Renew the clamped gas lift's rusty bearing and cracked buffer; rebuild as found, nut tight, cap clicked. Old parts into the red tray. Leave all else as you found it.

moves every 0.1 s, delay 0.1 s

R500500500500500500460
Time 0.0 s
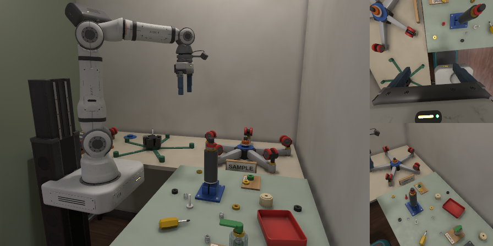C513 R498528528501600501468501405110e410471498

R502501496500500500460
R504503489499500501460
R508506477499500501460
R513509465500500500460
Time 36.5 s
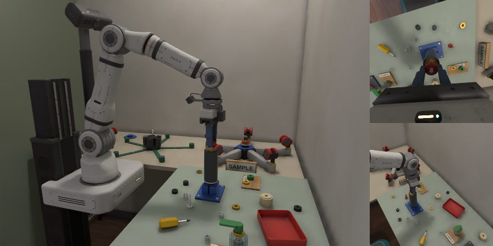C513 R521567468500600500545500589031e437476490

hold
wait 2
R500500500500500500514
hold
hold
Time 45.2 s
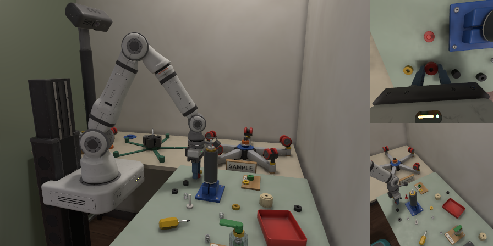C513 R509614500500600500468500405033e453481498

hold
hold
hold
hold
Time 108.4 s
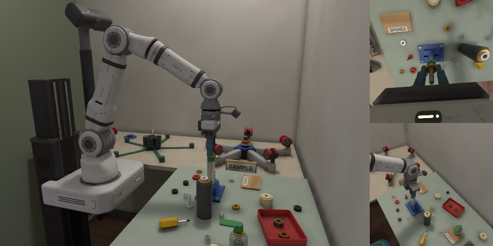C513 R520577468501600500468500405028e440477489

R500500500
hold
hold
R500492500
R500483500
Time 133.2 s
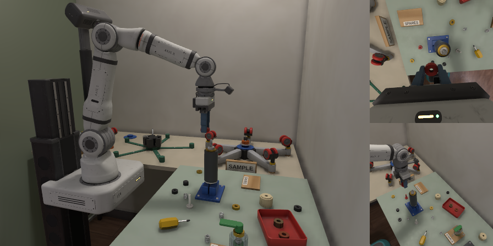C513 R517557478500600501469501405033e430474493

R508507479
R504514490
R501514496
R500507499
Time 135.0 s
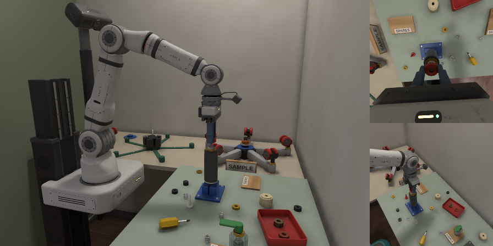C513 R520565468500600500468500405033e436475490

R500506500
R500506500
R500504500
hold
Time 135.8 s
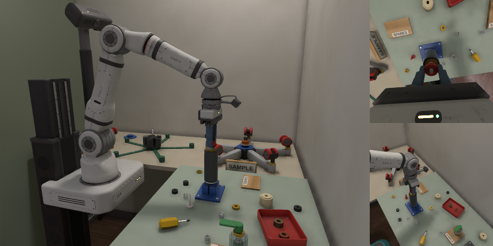C513 R520567468500600500450500413032e437476490

R500501500499558500500
R500501500499559500500
R500501501499559500500
R500501501500559500500
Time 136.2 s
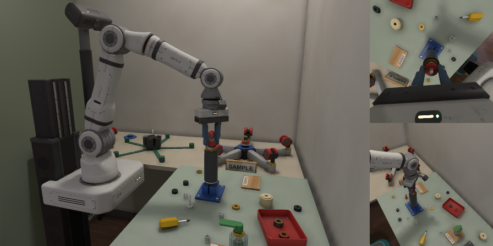C513 R520567468500600500403500476032e437476490

R500501501500558500500
R500501501500558500500
R500501501499559500500
R500501501499559500500
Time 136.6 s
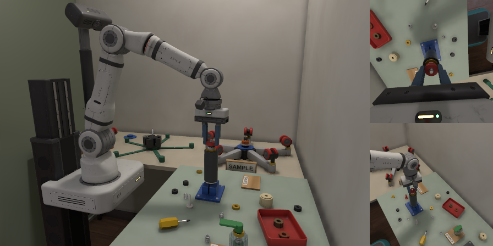C513 R520567468500600500416500554032e437476490

R500501500500559500500
R500501500500559500500
R500501500499555500500
R500500500499536500500
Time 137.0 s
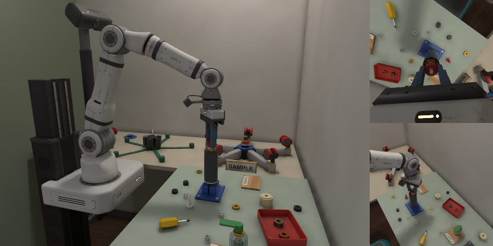C513 R520567468500600500483500598032e437476490

hold
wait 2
R500500500499500500512
hold
hold
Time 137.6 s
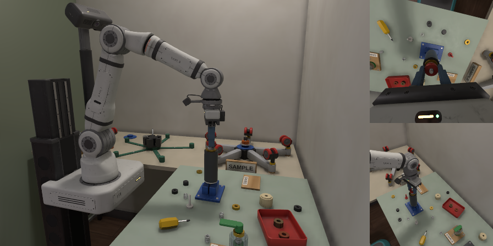C513 R520567468500600500504500600032e437476490

hold
R500500500
hold
R500500500500488500500
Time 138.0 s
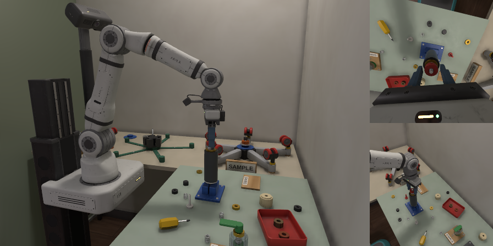C513 R520568468500600500504500600044e437476490

R500500500501466500500
R500500500501448500500
R500500500500442500500
R500499500500441500500
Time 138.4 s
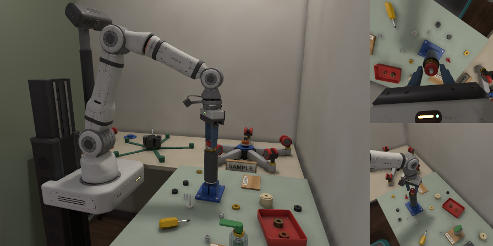C513 R520568468500600500464500593044e437476490

R500499500500441500500
R500499500501441500500
R500500500501441501500
R500500500500441501500
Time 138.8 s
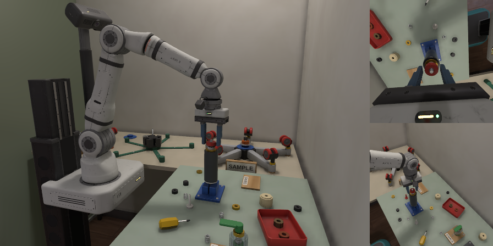C513 R520567468500600500407500536044e437476490

R500500500500441500500
R500499500501440500500
R500499500501440500500
R500500500501441500500
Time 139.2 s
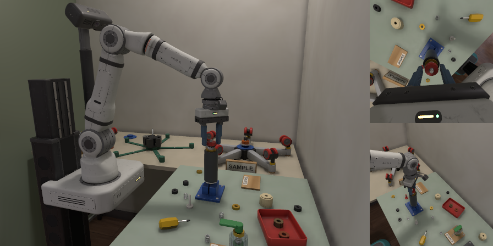C513 R520567468500600500411500455044e437476490

R499500500500441500500
R499499500500441500500
R500500500500441500500
R500500500501441500500
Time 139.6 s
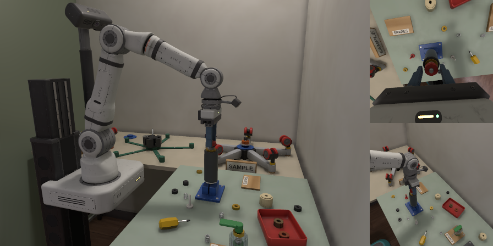C513 R520567468500600500474500404044e437476490

R500500500500441501500
R500499500500441500500
R500499501500441500500
R500499500501441500500
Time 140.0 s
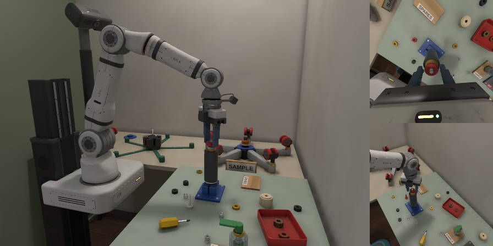C513 R520567468500600500554500416044e437476490

R500500500501441500500
R500500500500441500500
R500500500500441500500
R500499500500441500500
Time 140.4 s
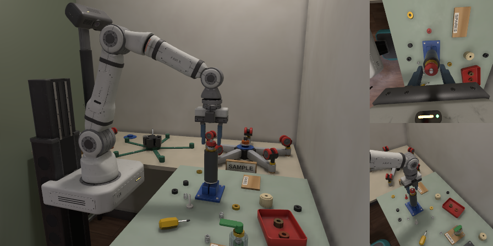C513 R520567468500600500599500483044e437476490

R500500499501441500500
R500499500500441500500
R500499500500441500500
R500500500500453500500
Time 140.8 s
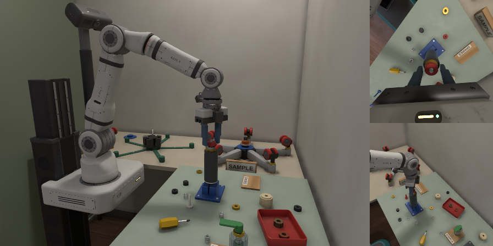C513 R520567468500600500579500562044e437476490

R500500500501475500500
R500500500
hold
R500500500500500500460
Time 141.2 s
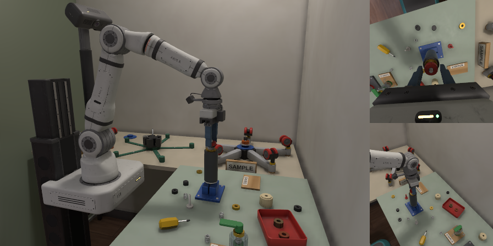C513 R521567468500600500546500589044e437476490

R500500500500500500460
R500500500500500500460
R499500500500501500466
hold
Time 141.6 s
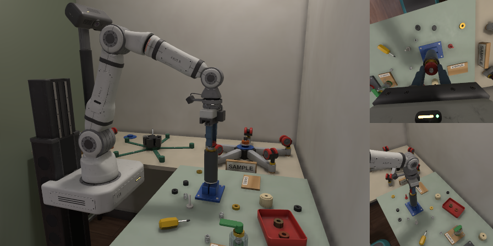C513 R520567468500600500546500589032e437476490

hold
R500500501500512500500
R500500501499534500500
R500500501499552500500
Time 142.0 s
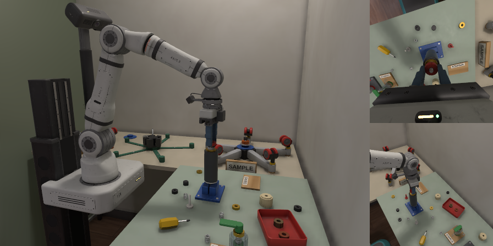C513 R520567468500600500551500586031e437476490

R500500501499559500500
R500500501499560500500
R500500501499560500500
R500500501499560500500
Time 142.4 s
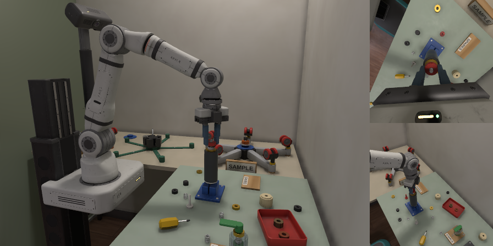C513 R520567468500600500596499527031e437476490

R500500501499559500500
R500500501500559500500
R500500501500560500500
R500500501500560500500
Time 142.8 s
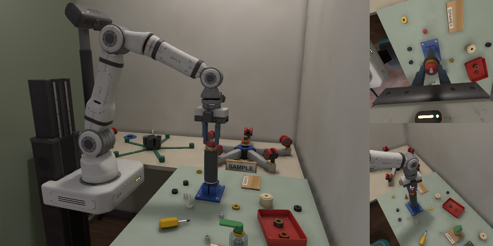C513 R520567468500600500585500447031e437476490

R501500501500559500500
R501500501499559500500
R501500501499560500500
R501500500500560500500
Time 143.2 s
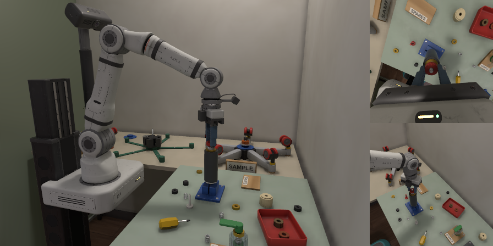C513 R520567468500600500517500401031e437476490

R501500500499559500500
R501500500499559500500
R501500500499559500500
R501500500499559500500
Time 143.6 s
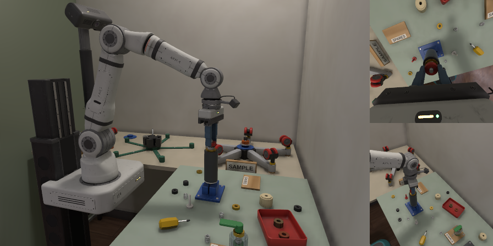C513 R520567468500600500438501422031e437476490

R500500500499559500500
R500500500499560500500
R500500500499560501500
R500500500499559501500
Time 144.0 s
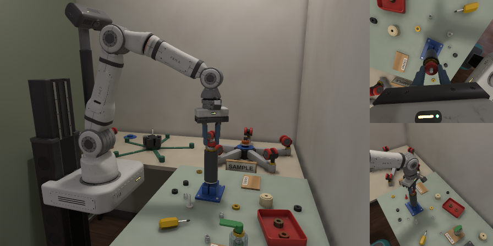C513 R520567468501600500400501493031e437476490

R500500500499559501500
R500500500499559500500
R500500500499559500500
R500500500499559500500
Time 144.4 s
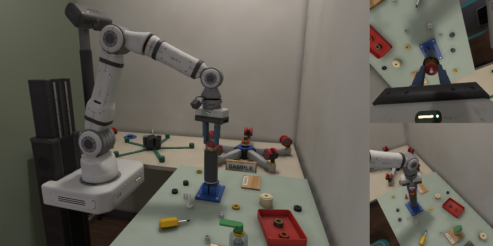C513 R520567468501600500428500570031e437476490

R500500500499559500500
R500500500499547500500
R500500500500525500500
hold
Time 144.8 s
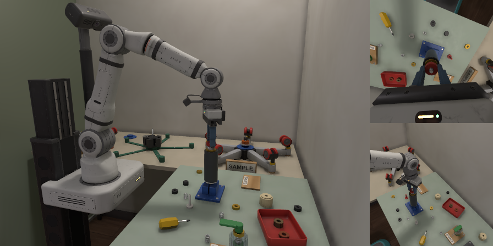C513 R520567468501600500498500600031e437476490

hold
R500500500500500500514
hold
hold
